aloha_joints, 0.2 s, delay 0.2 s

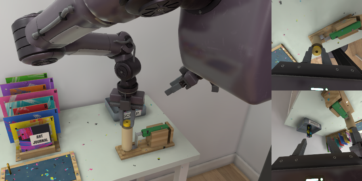R joints 71 61 -124 116 6 -24 -107, 448 -129 1009, 56 45 -70, -63 78 0, 64. L joints 58 27 -90 88 -73 -28 109, 409 82 940, 0 0 -100, -62 -78 0, 27. Torso joints 945. Base. Camera -221 408 1458, 76 -43 -48, -48 -88 3
[1.012, 0.464, -1.576, 1.537, -1.279, -0.486, 1.899, 0.24, 1.239, 1.065, -2.163, 2.023, 0.108, -0.421, -1.876, 0.58, 0.945, 0.000, 0.000, 0.000]

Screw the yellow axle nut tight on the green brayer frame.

[1.132, 0.453, -1.737, 1.563, -1.201, -0.393, 1.116, 0.00, 1.243, 1.069, -2.162, 2.028, 0.103, -0.423, -1.875, 0.58, 0.944, 0.000, 0.000, 0.000]
